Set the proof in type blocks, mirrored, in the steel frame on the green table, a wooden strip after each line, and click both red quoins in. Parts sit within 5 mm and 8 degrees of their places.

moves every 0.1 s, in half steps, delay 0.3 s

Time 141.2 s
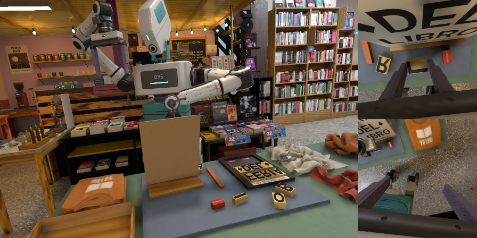C512 R424487462500600500402500518128e372436514 L492587437500600500405500468050e562503442

L598502519502434498500
L597502517502434500500
L597502513500436500500
L597502511500436498500
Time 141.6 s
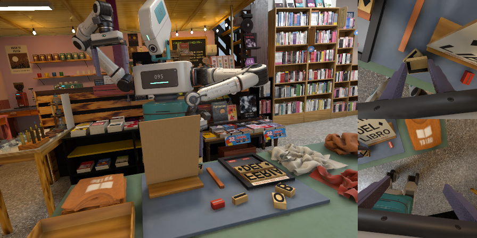C512 R424487462500600500402500518128e372436514 L513587442500600500433499426050e583501453

L597502507502434498500
L595504505502436500500
L580508502500446500500
L564510501500456498500
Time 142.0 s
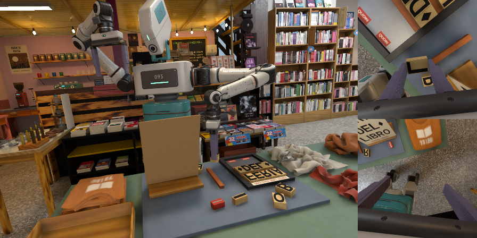C512 R424487462500600500402500518128e372436514 L535587445500600500477500403050e600500472

L540510499500470498500
L520508499500482500500
L508504499500492498500
hold
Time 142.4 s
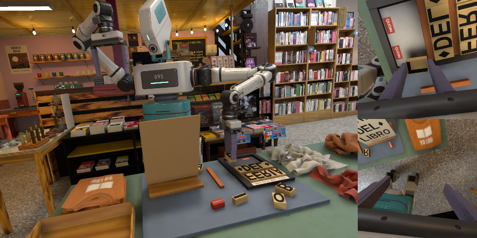C512 R424487462500600500402500518128e372436514 L551589446500600500516500401050e608499488

L500500500
hold
L500504500
L500524500
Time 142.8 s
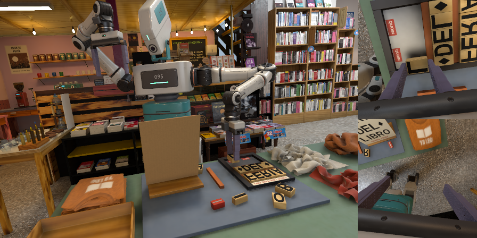C512 R424487462500600500402500518128e372436514 L553590446500600500522500402050e609499490

L500542500500500502500
L498536496
L495520492500500500510
L496508494500500500506
hold
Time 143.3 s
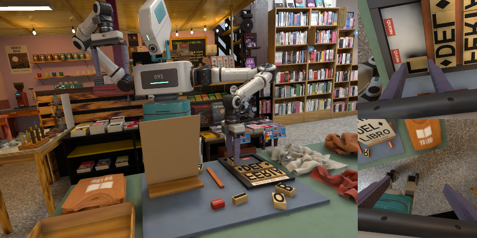C512 R424487462500600500402500518128e372436514 L553595446500600500522500402050e608500489

hold
hold
hold
hold
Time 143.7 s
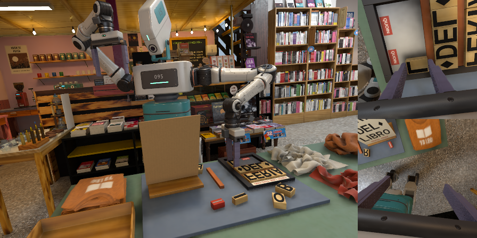C512 R424487462500600500402500518128e372436514 L552597445500600501522500402050e607501487

hold
L500474500
L500450496500504500500
L496448476500520500500
L491458451500540500503
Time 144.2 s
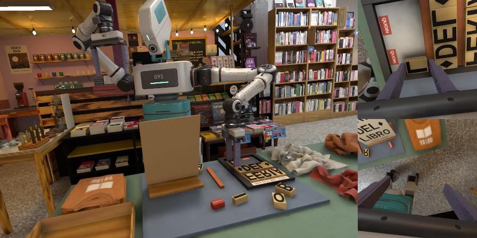C512 R424487462500600500402500518128e372436514 L552597445500600500521500402056e607501487

L487474425500556500500e478494445
L484488409500564500500e465492428
L483496401500568498500
L483500399498568498500
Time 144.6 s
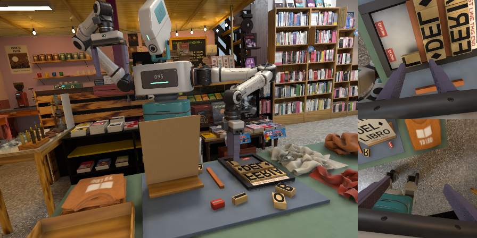C512 R424487462500600500402500518128e372436514 L551587439499600500506500400056e607499486

L481502399498568500500
L481502399498566500500
L483504399498566500500
L483506401498564500500e436504440
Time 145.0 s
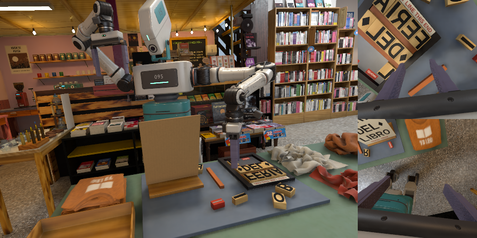C512 R424487462500600500402500518128e372436514 L548585418500600500456500410059e598498470

L484510413498552500500
L487510429498540500500
L493512454498526500500
L498512474498512500500
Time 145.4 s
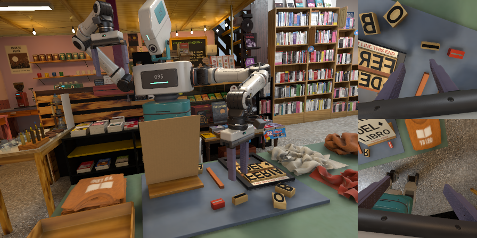C512 R424487462500600500402500518128e372436514 L544586396500600501418500442059e585500455

L501508490498504498500
hold
hold
hold
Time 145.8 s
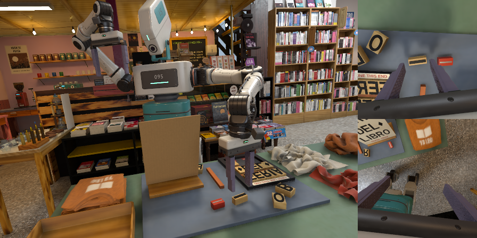C512 R424487462500600500402500518128e372436514 L542589384499600501408500461059e575502449

L500526498
L500548498500502500500
L500546500
L500530500498500500487
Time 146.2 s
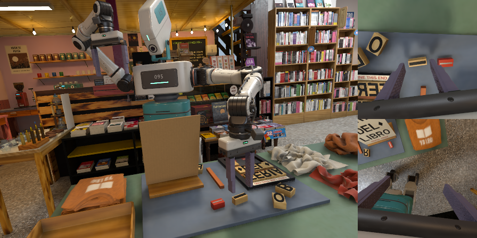C512 R424487462500600500402500518128e372436514 L542589384500600500408500461059e575502449

L500516500
L500504500500498500500
hold
hold
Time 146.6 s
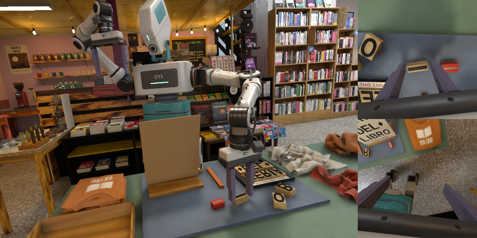C512 R424487462500600500402500518128e372436514 L542598384500600500408500462059e573507448

L500500500500500500495
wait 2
L500468500
L502440504500496500500e519466507
L510440527500478500500e540462521
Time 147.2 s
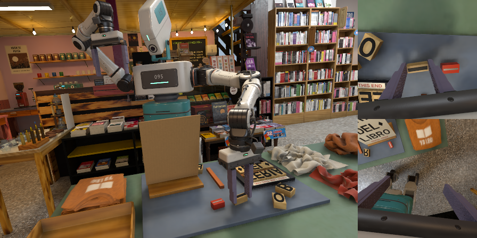C512 R424487462500600500402500518128e372436514 L542598384500600500408500461050e573507448

L518456557502458502500e559472538
L526476582502442502500e570480551
L529490598502434500500
L532500606502432500500
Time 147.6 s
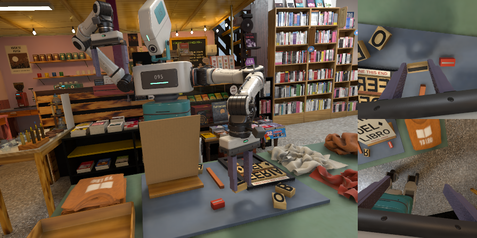C512 R424487462500600500402500518128e372437514 L543588388500600499413500450050e578502450

L532502606502432502500
L532504606502434502500
L534506606502434500500
L534508606502436500500
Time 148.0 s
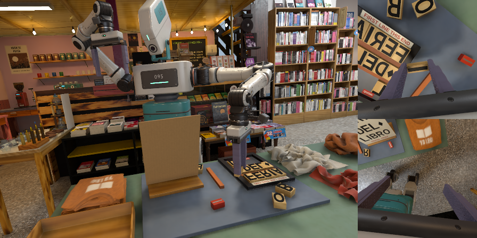C512 R424487462500600500402500518128e372436514 L550585410500600499447499415050e594499464

L531508602502438500500
L526510588502448500500
L519512569502460500500
L513514547502476500500
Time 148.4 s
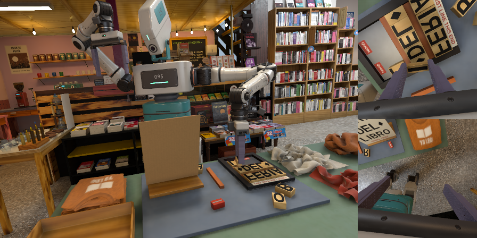C512 R424487462500600500402500518128e372436514 L557587433500600499495499400050e606498483

L508512526502488500500
L503508512
hold
hold
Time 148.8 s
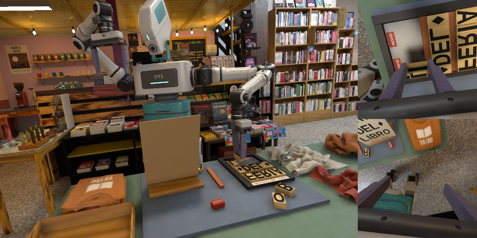C512 R424487462500600500402500518128e372436514 L560589447500600499520499402050e611497497

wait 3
L502500498
hold
L500500498
hold
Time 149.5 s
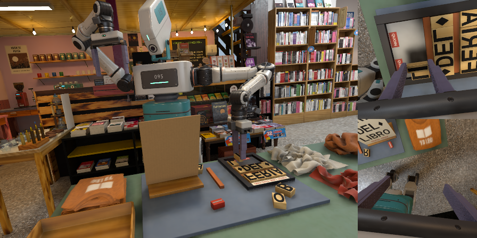C512 R424487462500600500402500518128e372436514 L561590448500600500522500402050e611497498

hold
L500524502
L500544502
L498538496
L495520492500500502510
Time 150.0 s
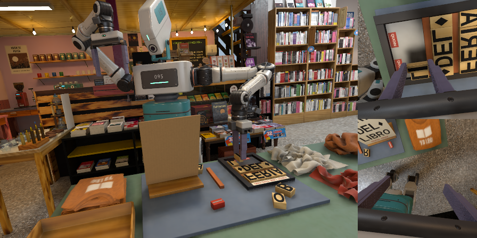C512 R424487462500600500402500518128e372436514 L561590447500600500522500402050e611497497

L496506494500500500506
hold
hold
hold
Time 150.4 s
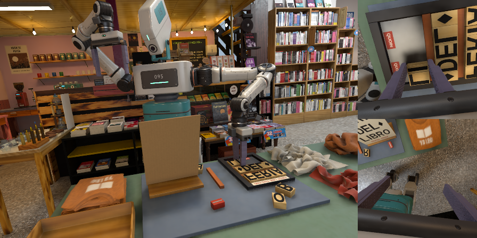C512 R424487462500600500402500518128e372436514 L560597447500600501522501402050e610499494

hold
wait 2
L500474500
L502450496
L510448477500494500500
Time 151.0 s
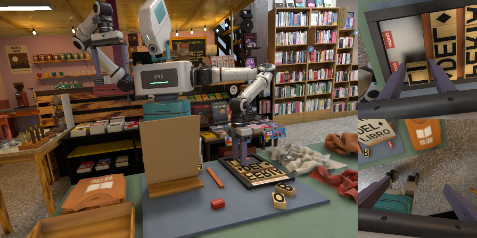C512 R424487462500600500402500518128e372436514 L560597446500600500521500402056e610499493

L521460454500486500503
L529476432500482500500
L534488417500480500500
L536496411500480500500
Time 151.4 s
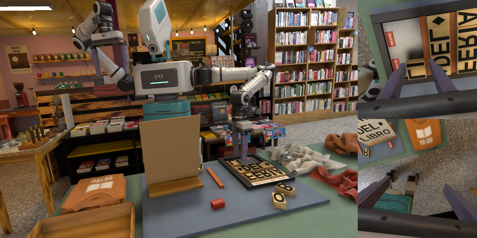C512 R424487462500600500402500518128e372436514 L561589444500600500523500403056e610498496

Re500500502 L536500411500480500500e480498447
L538502413500480500500e476496446
L538500411498480498500e474500446
L538506411498480498500e468504442
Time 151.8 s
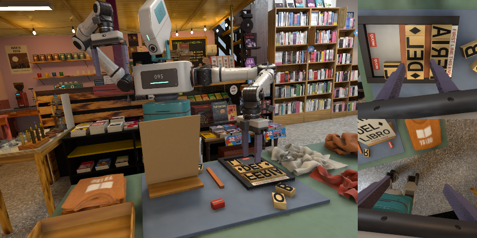C512 R424487462500600500402500518128e372436514 L568585427499600500538500407059e608498488

L538506413498482498500
L533508426498486500500
L526512440498488500500
L517512461498492498500
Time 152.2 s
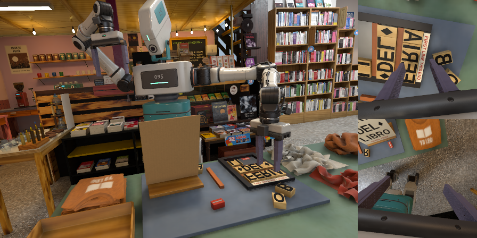C512 R424487462500600500402500518128e373436514 L577586407499600501552501414059e602498475

L509512479
L505508490
hold
L500500500
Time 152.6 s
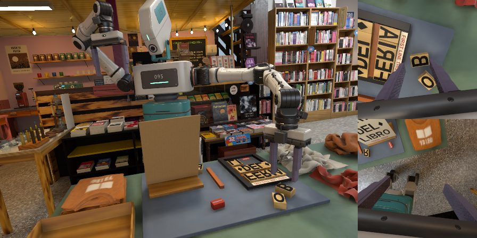C512 R424487462500600500402500518128e372436514 L582588394499600500559501419059e595500465

hold
hold
hold
L500524500500498500500
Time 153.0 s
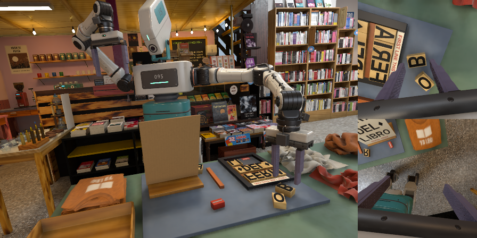C512 R424487462500600500402500518128e372436514 L583589393500600500559500419059e594501464

L500548502
L500546502
L500530500500500500487
L498514500
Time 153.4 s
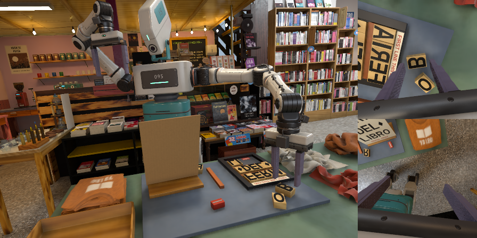C512 R424487462500600500402500518128e372436514 L583593393500600500560500420059e594502464

L498506500
L500500500500502500500
hold
hold
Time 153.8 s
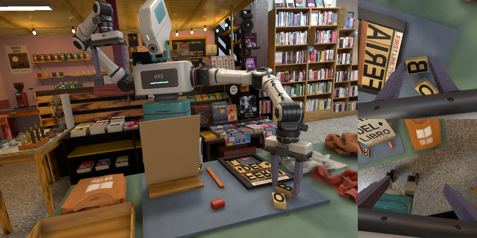C512 R424487462500600500402500518128e372436514 L583598393500600500560500420059e592505463

hold
L500500500500500500495
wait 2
L500468500
L498438504
L494440525500506500500e526468526
